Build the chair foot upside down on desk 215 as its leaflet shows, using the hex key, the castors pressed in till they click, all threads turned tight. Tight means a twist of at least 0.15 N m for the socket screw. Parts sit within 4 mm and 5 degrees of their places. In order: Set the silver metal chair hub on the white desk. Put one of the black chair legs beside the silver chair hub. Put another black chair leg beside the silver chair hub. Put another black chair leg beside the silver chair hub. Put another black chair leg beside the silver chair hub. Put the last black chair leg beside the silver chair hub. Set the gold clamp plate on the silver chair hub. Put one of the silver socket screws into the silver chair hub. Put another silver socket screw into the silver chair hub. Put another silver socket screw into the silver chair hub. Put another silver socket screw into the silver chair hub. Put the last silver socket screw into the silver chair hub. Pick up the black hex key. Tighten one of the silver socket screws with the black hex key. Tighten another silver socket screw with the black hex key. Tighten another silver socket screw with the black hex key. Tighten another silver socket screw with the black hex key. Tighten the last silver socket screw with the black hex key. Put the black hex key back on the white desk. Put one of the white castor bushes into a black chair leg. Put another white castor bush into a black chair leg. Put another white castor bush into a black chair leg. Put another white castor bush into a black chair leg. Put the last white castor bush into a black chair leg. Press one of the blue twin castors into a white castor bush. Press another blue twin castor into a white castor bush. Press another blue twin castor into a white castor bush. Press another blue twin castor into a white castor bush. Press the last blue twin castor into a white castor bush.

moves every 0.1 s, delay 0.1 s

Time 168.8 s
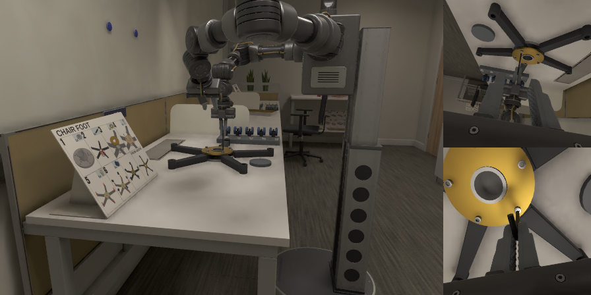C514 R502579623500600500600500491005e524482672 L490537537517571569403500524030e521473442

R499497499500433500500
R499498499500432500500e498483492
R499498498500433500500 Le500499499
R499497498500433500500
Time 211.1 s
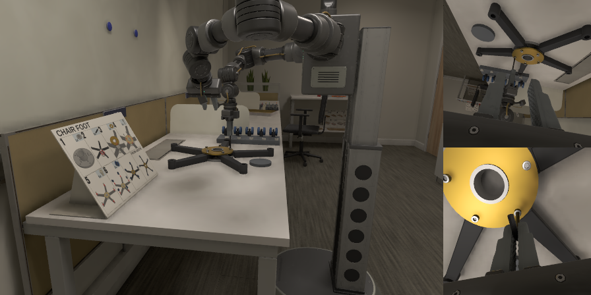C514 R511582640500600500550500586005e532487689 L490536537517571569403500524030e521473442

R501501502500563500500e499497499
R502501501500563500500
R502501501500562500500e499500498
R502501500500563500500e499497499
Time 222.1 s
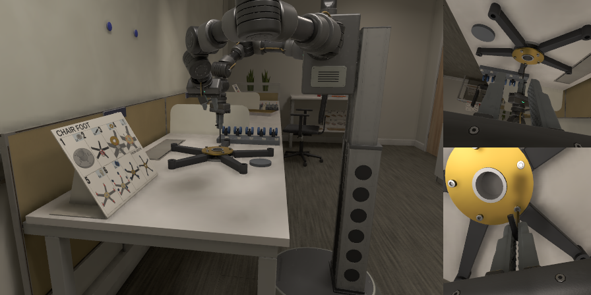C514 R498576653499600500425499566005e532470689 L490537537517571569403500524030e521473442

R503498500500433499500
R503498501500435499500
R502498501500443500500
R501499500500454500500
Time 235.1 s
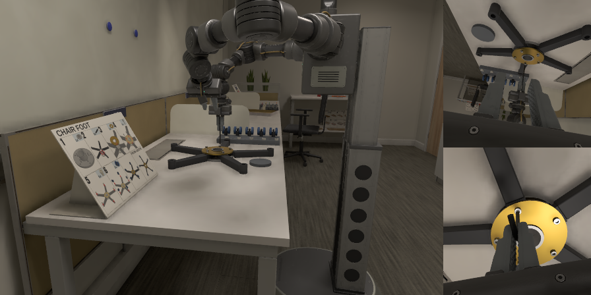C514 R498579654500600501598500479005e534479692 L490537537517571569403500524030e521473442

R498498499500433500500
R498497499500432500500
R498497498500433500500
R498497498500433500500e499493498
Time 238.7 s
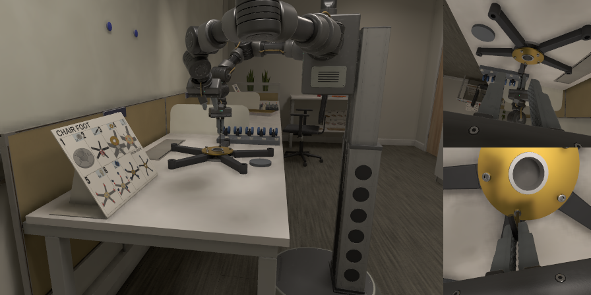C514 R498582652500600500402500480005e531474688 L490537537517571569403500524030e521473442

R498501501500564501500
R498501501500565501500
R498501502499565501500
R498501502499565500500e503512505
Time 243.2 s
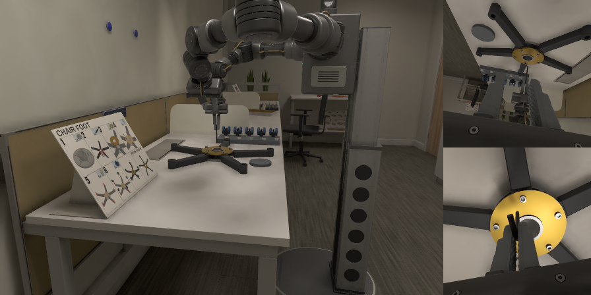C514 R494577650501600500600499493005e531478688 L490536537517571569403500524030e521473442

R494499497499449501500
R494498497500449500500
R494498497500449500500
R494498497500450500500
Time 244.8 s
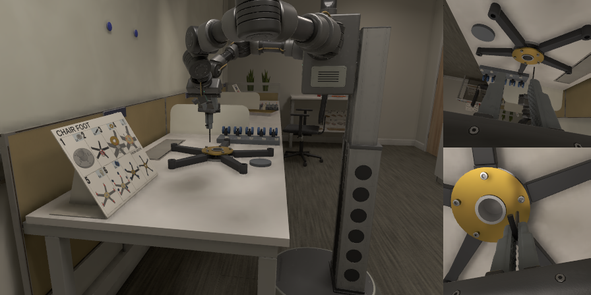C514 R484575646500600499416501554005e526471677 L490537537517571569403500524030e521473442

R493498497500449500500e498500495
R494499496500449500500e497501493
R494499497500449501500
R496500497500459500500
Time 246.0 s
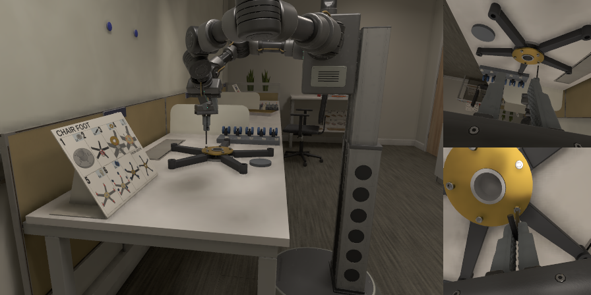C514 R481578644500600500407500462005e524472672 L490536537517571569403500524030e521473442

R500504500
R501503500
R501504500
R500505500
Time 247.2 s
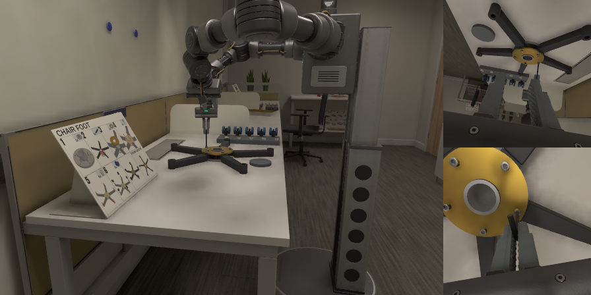C514 R481581644500600500400500498005e524477672 L490537537517571569403500524030e521473442

R498501501499567501500
R498501502500567501500
R498501502500567500500
R498501502500567500500
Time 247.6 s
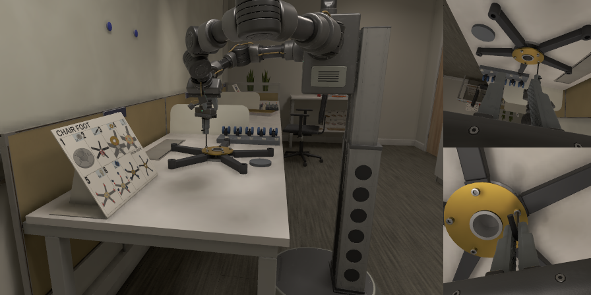C514 R480581644499600500433499574005e525483675 L490536537517571569403500524030e521473442

R499501503500566501500
R500501503500565501500e502508504
R500501503500565501500e502502503
R500501503500566500500e500499500
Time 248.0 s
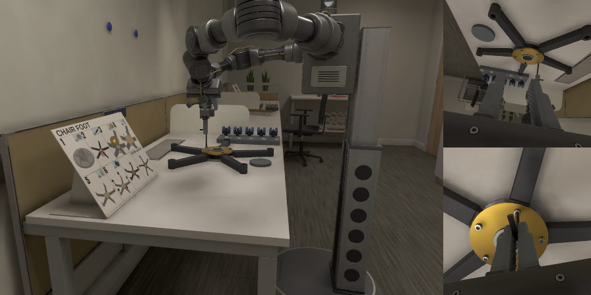C514 R480581645500600500513500599005e526488676 L490537537517571569403500524030e521473442

R501501503500566500500e500499501
R501501502500566500500e500501501
R502501502501566500500e501501501
R502501502501565500500e500500500
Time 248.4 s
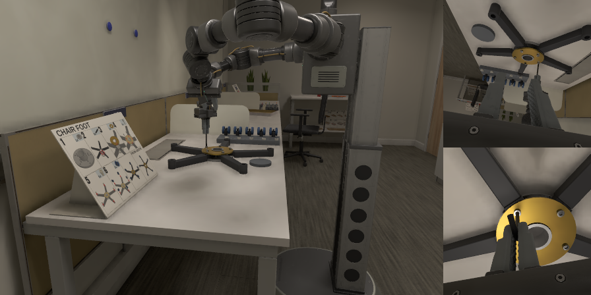C514 R480581646500600500583500555005e526488677 L490537537517571569403500524030e521473442

R502501501500566500500e501500502
R502501501500566500500e501500502
R502501500500566500500e500502501
R502501500500566500500e500500501
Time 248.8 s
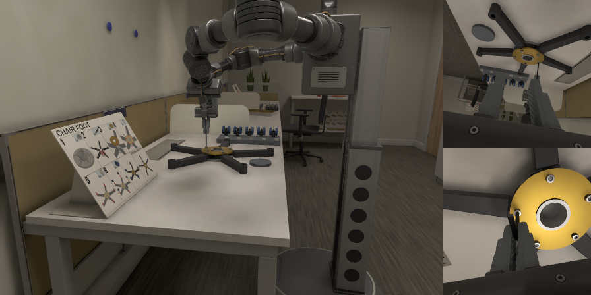C514 R481581646501600500596499473005e526488677 L490536537517571569403500524030e521473442

R502501499500566500500e499499500
R502501499500566500500e500501501
R501501498500564500500e500500500
R501501499500556500500
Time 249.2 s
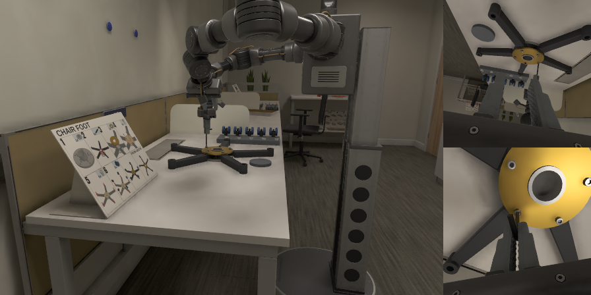C514 R482581646500600500543500410005e526488678 L490537537517571569403500524030e521473442

R500500499500545500500
R500497499500527500500e501500501
R500493500500510500500
R500492500500490500500e498485499
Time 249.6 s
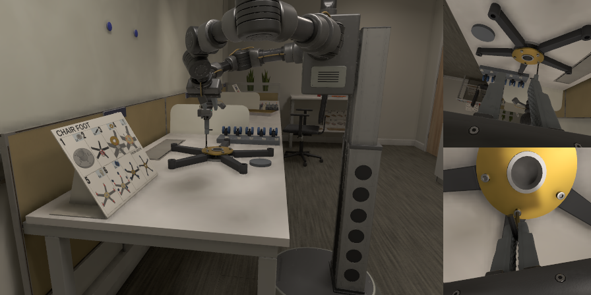C514 R482581645500600499493500400005e527489678 L490537537517571569403500524030e521473442

R500494501500475500500e498484498
R500497501500456500500e496484496
R500498502500443500500
R499498502500435500500
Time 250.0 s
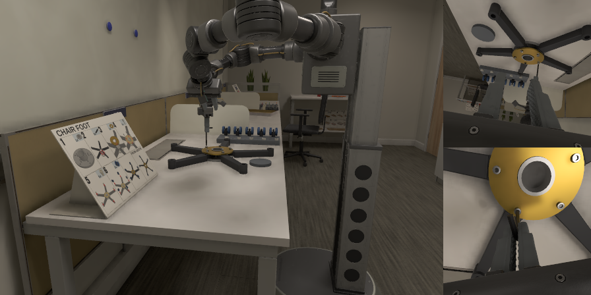C514 R482579645500600500531500405005e526484678 L490537537517571569403500524030e521473442

R499498502500433500500
R499498502500433500500
R498497501501433500500
R498497501501432500500
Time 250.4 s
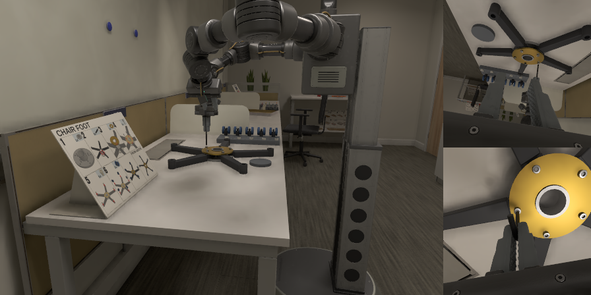C514 R481579646501600500592499462005e525479676 L490536537517571569403500524030e521473442

R497497500500432500500e498490493
R498498500500432500500e499494498
R498498499500433500500e500500500
R499498499500433500500
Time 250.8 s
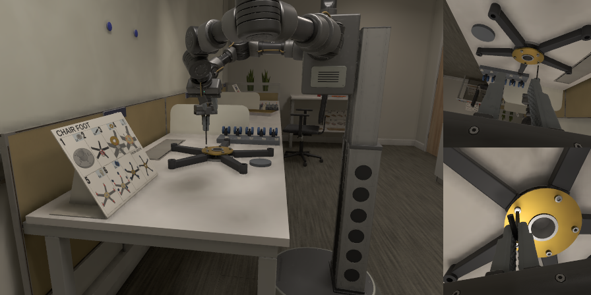C514 R480578646500600501588500547005e524475673 L490536537517571569403500524030e521473442

R499498498500432500500e500499499
R498497497500432500500e499497499
R499498497500433500500e500501501
R500499498500433500500
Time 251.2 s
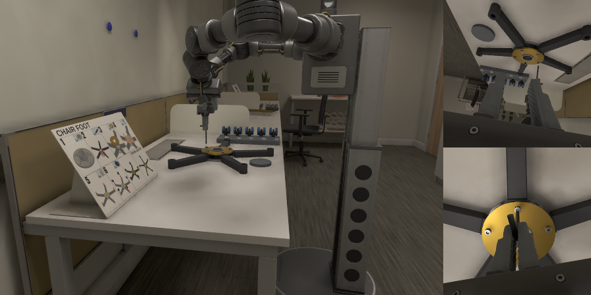C514 R480577645500600501521499598005e524474673 L490536537517571569403500524030e521473442

R501499499500432500500e501499502
R501497498500433500500e501498502
R502497498500432500500e501499503
R502497499500432500500e500496500
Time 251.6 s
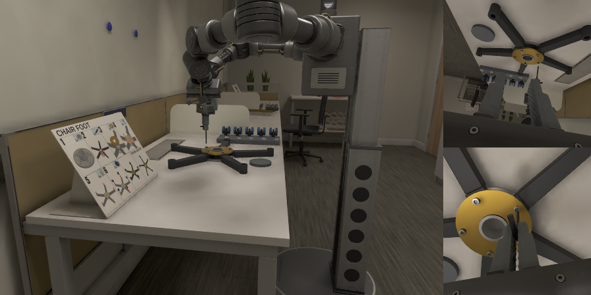C514 R480576645499600500438500578005e524473673 L490537537517571569403500524030e521474442

R502497499500433500500e500496500
R502499500500432500500e501500503
R502498499500434500500
R502498500500442500500
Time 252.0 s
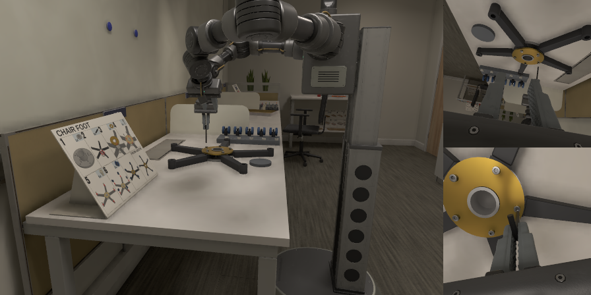C514 R481576644499600499400499502005e524472673 L490537537517571569403500524030e521473442

R502498500500454500500
R502499501500473500500
R501499501
hold
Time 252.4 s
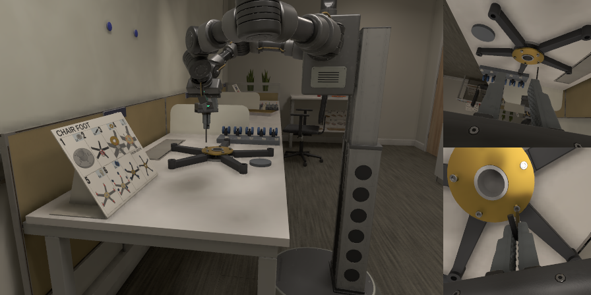C514 R481575644499600499413499451005e524469672 L490536537517571569403500524030e521473442

hold
hold
R500508500500501500500
R500515500501502499500
R501516500
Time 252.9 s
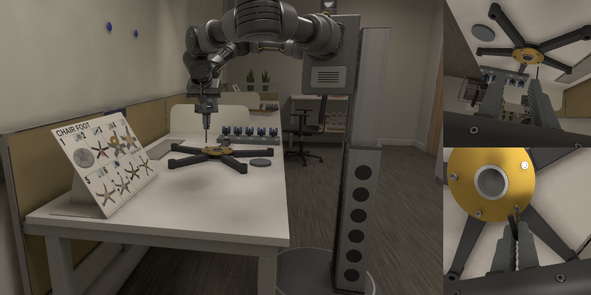C514 R481577644500600499413499451005e524469672 L490536537517571569403500524030e521473442

R500509500500501500500
R500504500
R500502500
R500503500
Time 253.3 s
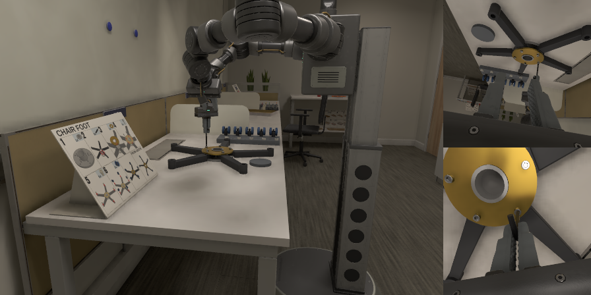C514 R481580644500600499412500452005e524473671 L490537537517571569403500524030e521473442

R500505500
hold
R500502500
hold
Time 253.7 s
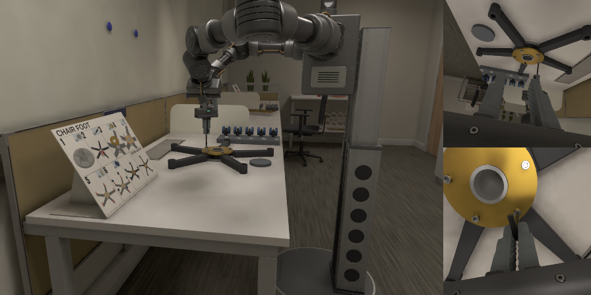C514 R481582644500600499412500452005e523474671 L490536537517571569403500524030e521473442

hold
R500501500500512500500
R499501500500526500500
R499501500500545500500
R498501500500557500500
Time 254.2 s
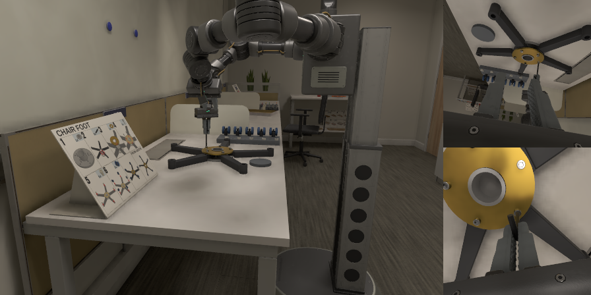C514 R481582644500600500406500465005e524475671 L490537537517571569403500524030e521473442

R498501501500565501500
R498501501499567501500
R498501502499568501500
R498501502500567500500
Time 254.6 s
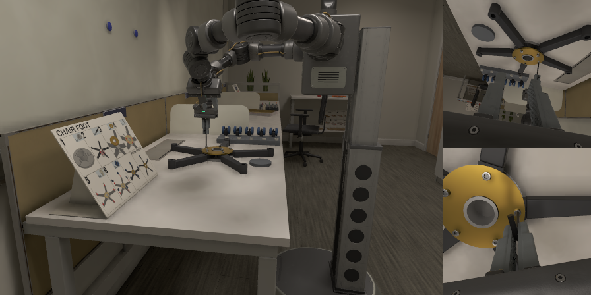C514 R480582644500600500409500541005e524481674 L490537537517571569403500524030e521473442

R498501502500568500500
R499501503500568500500
R499501503500568501500e504512505
R500501503500567501500e502505503
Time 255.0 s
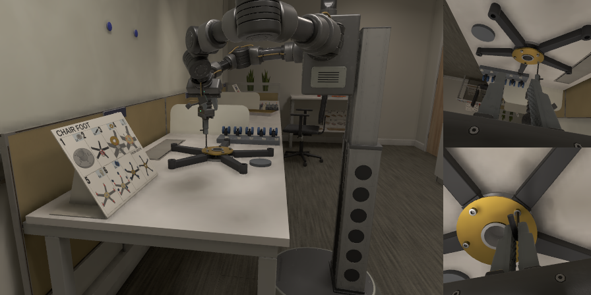C514 R480582645500600500474500596005e525487676 L490537537517571569403500524030e521473442

R500501503500567501500e501500502
R501501503500567500500e501502502
R501501503500567500500e501502502
R501501502501567500500e501499500
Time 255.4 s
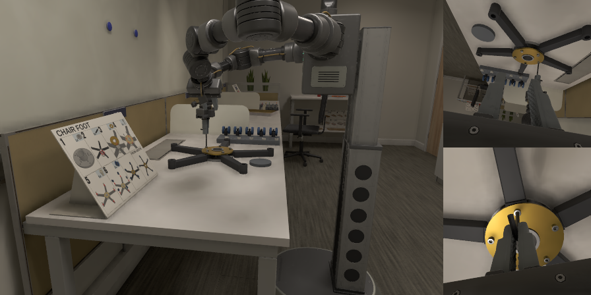C514 R480582646500600500557500582005e526488677 L490537537517571569403500524030e521473442

R502501502501567500500e499498499
R502501501501567500500e499500499
R502501501500567500500e500499501
R502501501500566500500e500501501
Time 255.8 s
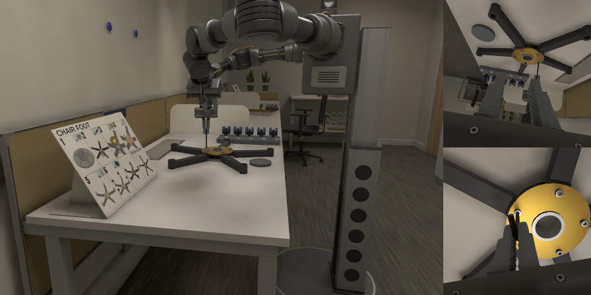C514 R481582646500600500600500509005e526488677 L490537537517571569403500524030e521473442

R502501500500567500500e502500502
R502501500500568500500e500501501
R502501499500567500500e499501500
R502501499501565500500e498500498
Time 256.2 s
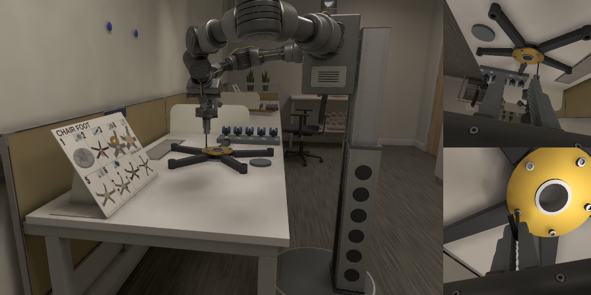C514 R481582646500600500571500430005e527488678 L490536537517571569403500524030e521473442

R501501499500557500500
R501500499500546500500
R500497500500527500500e500500500
R500493500500510500500
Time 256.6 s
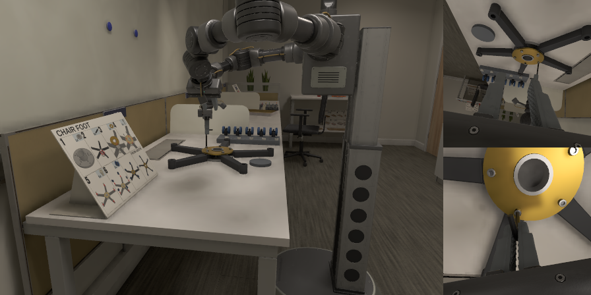C514 R482582645500600500504500400005e527489678 L490537537517571569403500524030e521473442

R500492501500490500500e498483499
R500494501501475500500e498483497
R500497501500456500500e496483496
R500498501500443499500
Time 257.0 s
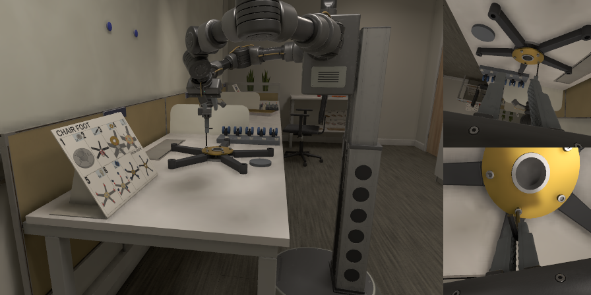C514 R482580646500600500508500400005e526485678 L490537537517571569403500524030e521473442

R499498502500435500500
R499498502500433500500
R499498501500433500500
R498497501500433500500
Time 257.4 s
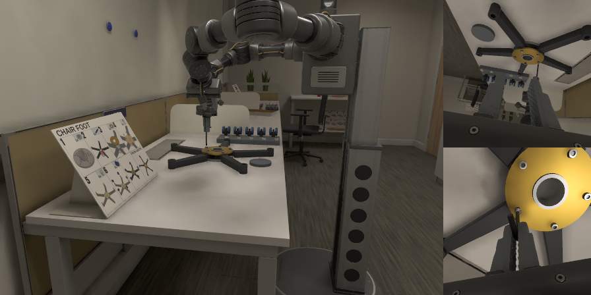C514 R481579646501600500577500436005e525480676 L490537537517571569403500524030e521473442

R497497500500433500500
R497497501500433500500e498489496
R498498500500433500500e499495498
R498498499500432500500e499500500
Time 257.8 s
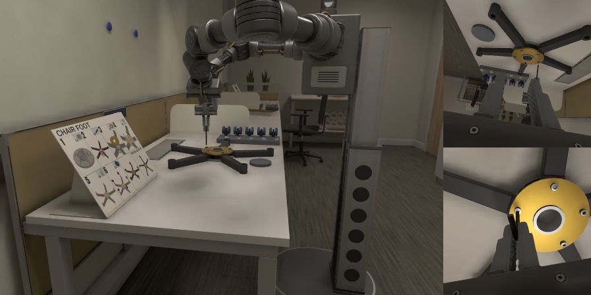C514 R480578646500600500598499517005e524475674 L490537537517571569403500524030e521473442

R499498498500433500500
R499498498500433500500e499497498
R499498498500432500500e500500501
R499498498500432500500
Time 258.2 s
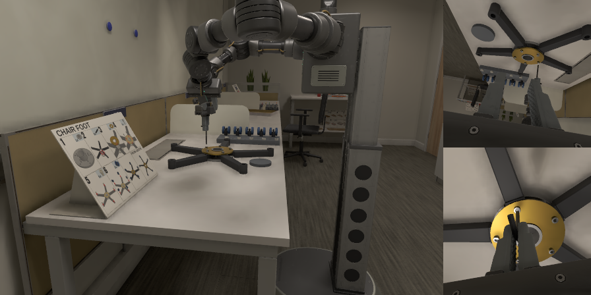C514 R480578646500600500549500587005e524474673 L490536537517571569403500524030e520472442

R500498499500433500500e500498499
R501497498500432500500e500497500
R502498497500433500500e501502504
R502498498500433500500
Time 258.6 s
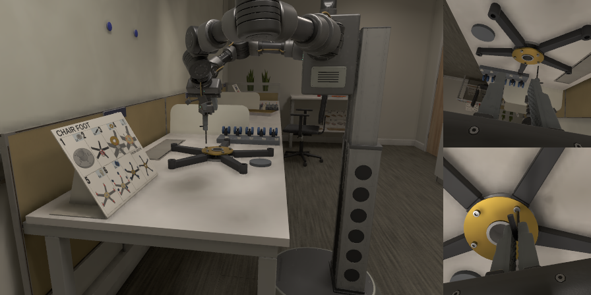C514 R480577645500600500464500593005e524473673 L490536537517571569403500524030e521473442

R502498499500433500500e501499502
R502497499500433500500e501497502
R502498499500433500500e501502503
R502497500500434500500
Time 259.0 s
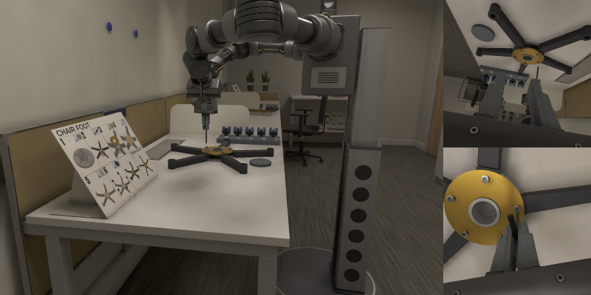C514 R480576644500600500405500532005e524473673 L490537537517571569403500524030e521474442

R502498501500442499500
R502499501500454500500
R501499500500472500500
hold
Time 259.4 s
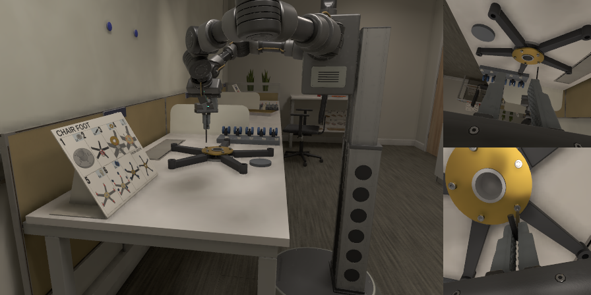C514 R481575644500600500409500458005e524470672 L490537537517571569403500524030e521473442

hold
hold
R501508500500501500500
R501515500500502499500
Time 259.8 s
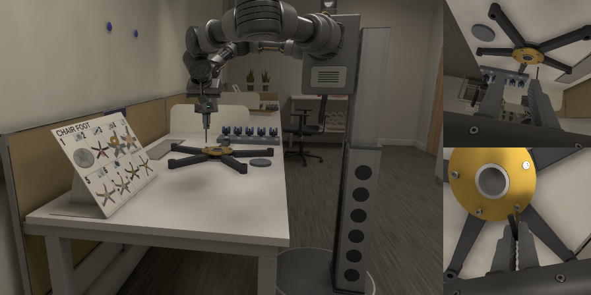C514 R481575644500600500414500449005e524469672 L490536537517571569403500524030e521473442

R501516500
R500509501
R500504500
R500502500
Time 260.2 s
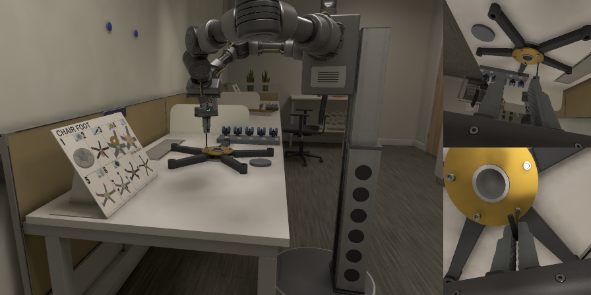C514 R481580644501600499413501450005e523473671 L490537537517571569403500524030e521473442

R500504500
R500505500
R501505500
hold
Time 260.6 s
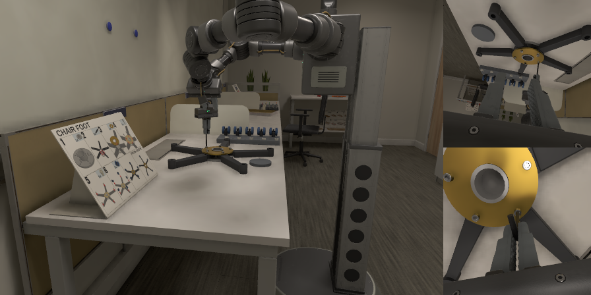C514 R481582644501600500413500450005e523474671 L490537537517571569403500524030e521473442

hold
R500501500500512500500
R499501500500526500500
R499501500500545500500
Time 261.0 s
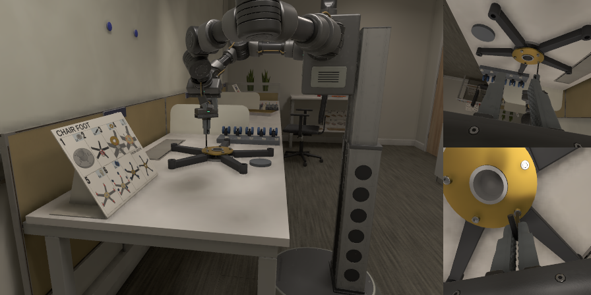C514 R481582644500600500409500458005e523474671 L490536537517571569403500524030e521473442

R498501500500558500500
R498501501500565500500
R498501501499567500500
R498501502500569501500
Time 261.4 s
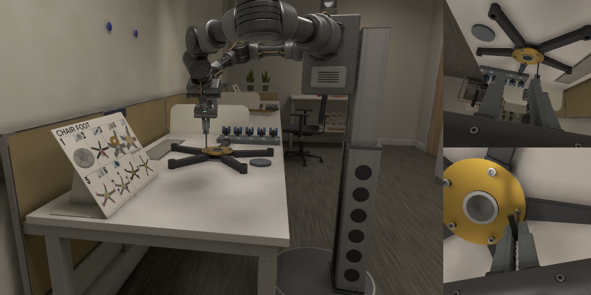C514 R480582644500600500404500529005e524479673 L490537537517571569403500524030e521473442

R498501502500568501500
R499501503500568501500
R499501503500567500500
R499501503500568500500e503511503
